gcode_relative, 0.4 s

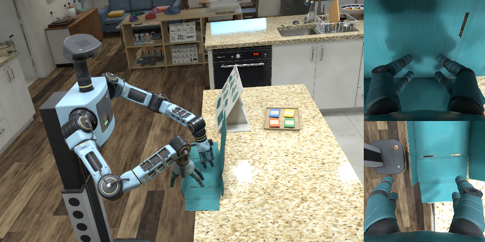R 477 -195 1010, 2 25 -97, 100 -5 1, 112, tips 18 -66 131, 19 66 131, -19 67 131, -19 -66 131. L 564 57 937, 20 0 -98, 2 100 0, 44, tips 19 30 131, 19 -30 131, -19 -30 131, -19 30 131. Base. Camera 649 -1441 1969, -12 88 -46, 99 8 -10

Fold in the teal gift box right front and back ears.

T1 G91 G1 X1.6 Y1.5 Z-0.1
T2 G91 G1 X0.0 Y0.0 Z0.0 A0.0 B0.0 C0.0 S47.9
T2 M100 (thumb) 0.0 0.4 -0.9
